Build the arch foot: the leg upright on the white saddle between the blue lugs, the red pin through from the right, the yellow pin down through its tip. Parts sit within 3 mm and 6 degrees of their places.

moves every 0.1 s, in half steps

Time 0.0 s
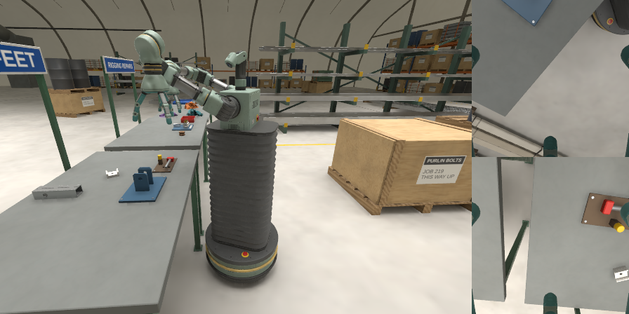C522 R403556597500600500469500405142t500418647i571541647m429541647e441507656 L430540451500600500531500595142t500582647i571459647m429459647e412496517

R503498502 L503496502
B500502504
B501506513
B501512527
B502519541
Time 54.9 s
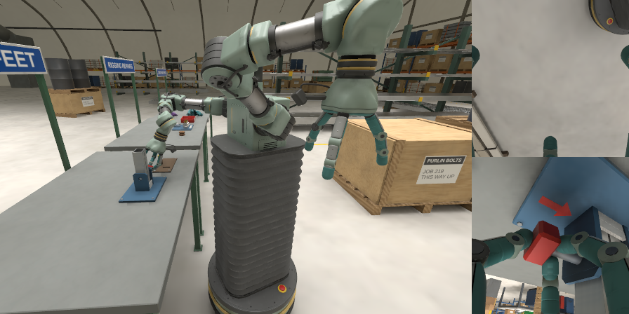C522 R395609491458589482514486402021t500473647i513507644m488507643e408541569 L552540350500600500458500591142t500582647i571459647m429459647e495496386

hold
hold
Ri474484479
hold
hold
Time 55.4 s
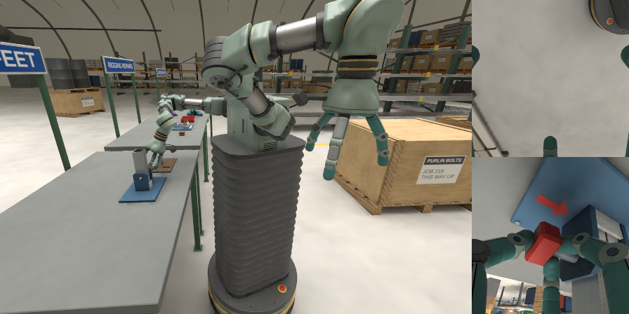C522 R396609490458589481515486402021t500474646i513509644m488508644e408541569 L552540350500600500458500591142t500582647i571459647m429459647e495496385

hold
Rt500530484i474484479
R502494502t500523489i482488487m517488487
Rt500508497i499498498m500498498
Rt500497500i511505502m487506502
Rt500496500i514506503m485506503
Rt500496500i515506503m483506503
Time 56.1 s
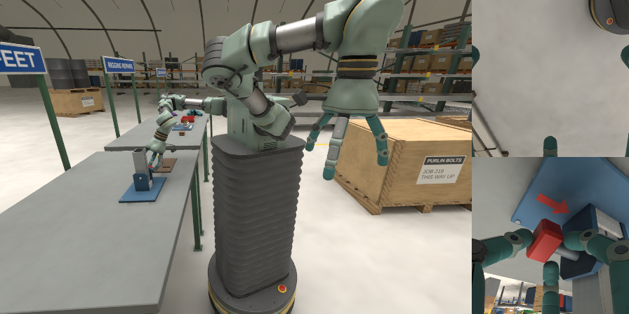C522 R396608490458589480515485402039t500471646i523513646m477514646e408541570 L552540350500600500458500591142t500582647i571459647m429459647e495496386

R503498504i508504501m492503501
R503496504t500496500i505503500m496502500
R502484512t500495500i504502500m497502500
R502470520
R495462531
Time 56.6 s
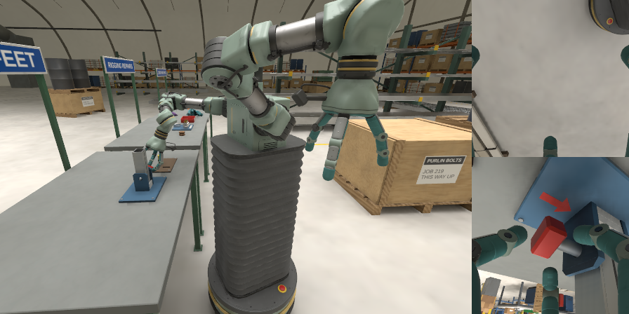C522 R396606492458589480515485402054t500465647i530517647m470517646e409540571 L552540350500600500458500591142t500582647i571459647m429459647e495496386

R488464537
R486480535e512488534
R486498525e508498521
R493514516e503506508
R499522508
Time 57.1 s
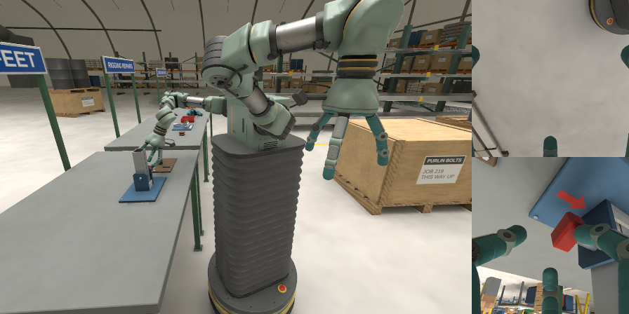C522 R393604497458589480515485402055t500465647i531518647m470517646e411538577 L552540350500600500458500591142t500582647i571459647m429459647e495496385

R503526504
R502526502
R498526502
R496524501
R496516501
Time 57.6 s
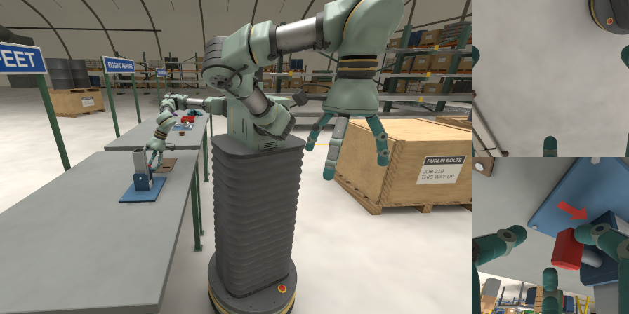C522 R393609497458589480515485402055t500465647i531518647m470517646e410541577 L552540350500600500458500591142t500582647i571459647m429459647e495496385

R499508504i499500500
R503500516
R508494531
R499488539
R485484539
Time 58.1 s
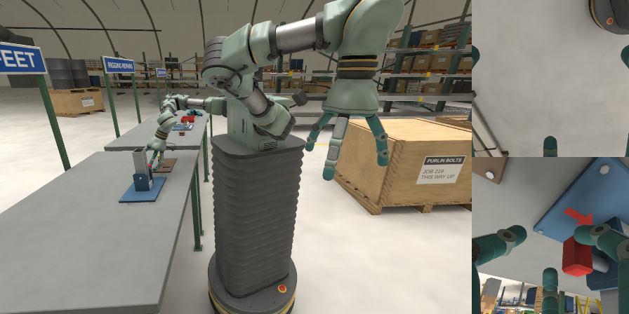C522 R393609501458589480515485402055t500465647i531518647m470517646e412542580 L552540350500600500458500591142t500582647i571459647m429459647e495496385

R470482526
R463482509
R472486493
R484490480e490488479
R495494474
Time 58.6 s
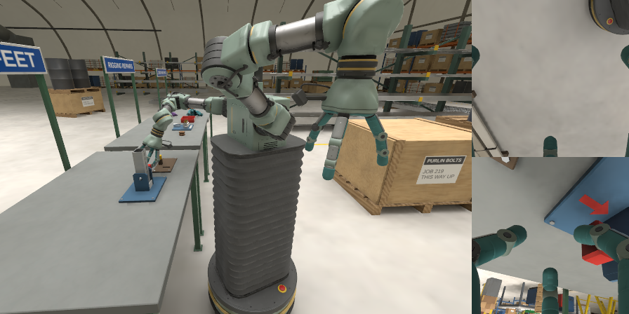C522 R388607501458589480515485402055t500465647i531517647m470517646e413541583 L552540350500600500458500591142t500582647i571459647m429459647e495496385

R501496473
R503498471
R505498471i500501500
R503498471
R503498473
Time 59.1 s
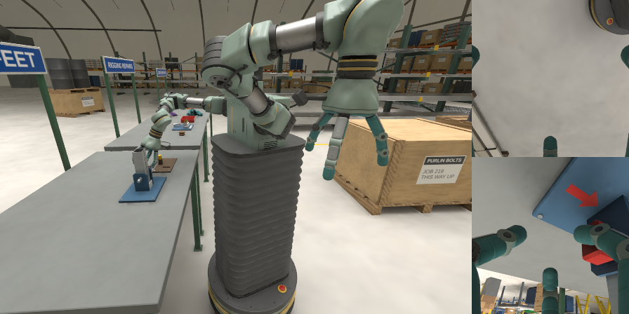C522 R388607496458589480515485402055t500465647i531518647m470517646e410540577 L552540350500600500458500591142t500582647i571459647m429459647e494496385

R503498481
hold
hold
Ri500502500
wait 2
R499484516499482496500i500503500
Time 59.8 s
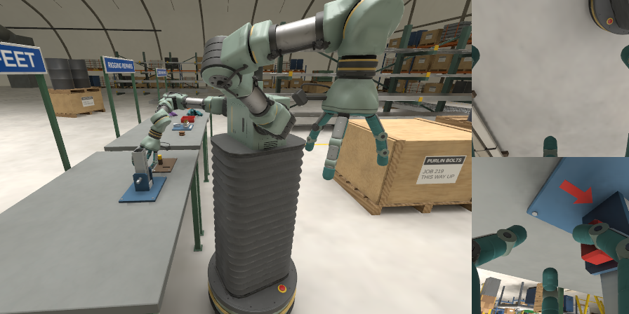C522 R388607494458589480515485402054t500465647i531516646m470517646e409540574 L552540350500600500458500591142t500582647i571459647m429459647e494496385

R498470535500464490500
R496464558499444484500
R499466573500432480500t500504500i497498500m503498500
R501474583502424477500t500505500i492494500m504498500
R504482589504420477500t500505500i497497500m504498500
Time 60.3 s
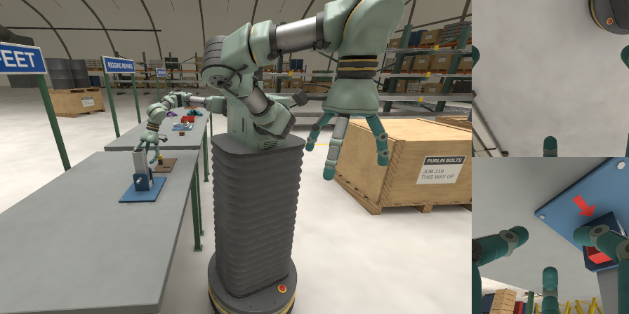C522 R388602503476592470544483412049t500468646i528517646m472516646e416538589 L552540350500600500458500591142t500582647i571459647m429459647e494496385

R504488589506418479500t500505500i496497500m504498500
R506492588508416478500t500505500i497498500m504498500
R506494588511416480500m504498500
R508494588513416481500t500506498i492495497m508496497
R508494588515416483500t500501500i499499500m501499500
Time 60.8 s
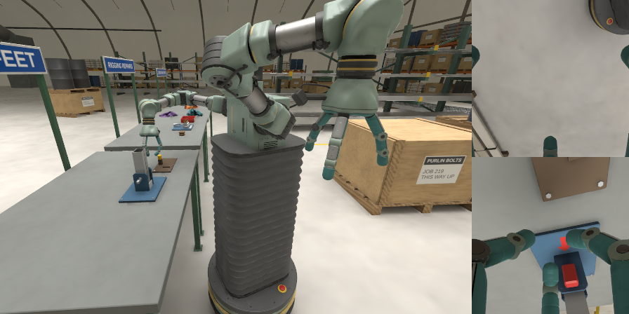C522 R389601519503595470578479441037t500474646i523513646m477514646e421537598 L552540350500600500458500591142t500582647i571459647m429459647e494496385

R510494588518416485500e493474485
R509494586520416486500t500498501e493466481
R509494584521418490500
R509494574519428493500
R507496562515442495500
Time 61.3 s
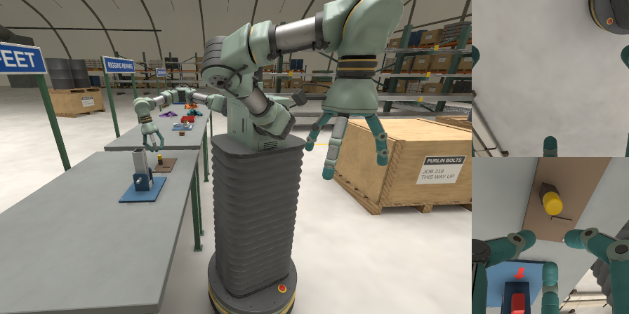C522 R391601537524597492596475491035t500474646i522513646m477513646e421532596 L552540350500600500458500591142t500582647i571459647m429459647e495496385

R505496542511462496500
hold
R504496509504490499500
R502498502
hold
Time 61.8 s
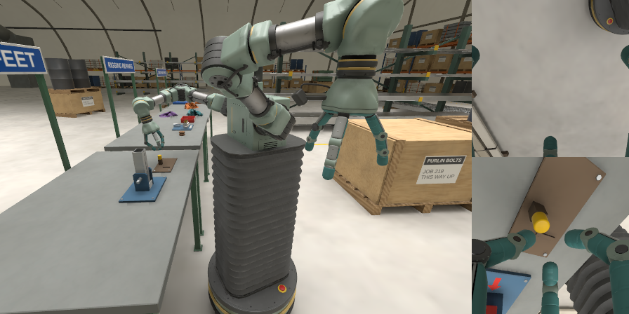C522 R392601543527596501596473506035t500474646i522513646m477513646e421530595 L552540350500600500458500591142t500582647i571459647m429459647e495496385

hold
hold
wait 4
R502518500501500504500
R502538500503500506500
R502550502
